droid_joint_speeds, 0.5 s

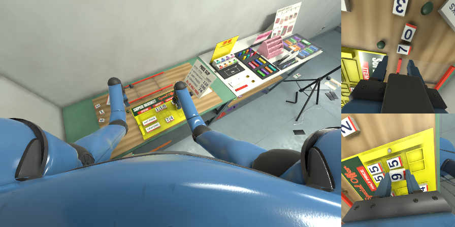R joints -20 24 72 0 -96 -93, 554 -43 886, 0 0 -100, -92 -40 0, 39. L joints 17 27 68 0 -95 101, 573 370 885, 0 0 -100, 88 48 0, 54. Torso joints 762. Base. Camera 93 2 1667, 44 1 -90, 3 -100 0

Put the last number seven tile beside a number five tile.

[-0.02, 0.01, -0.09, 0.00, 0.07, -0.16, 0.68, 0.10, 0.04, -0.07, 0.01, 0.02, -0.10, 0.43, 0.000, 0.000, 0.000, 0.000]
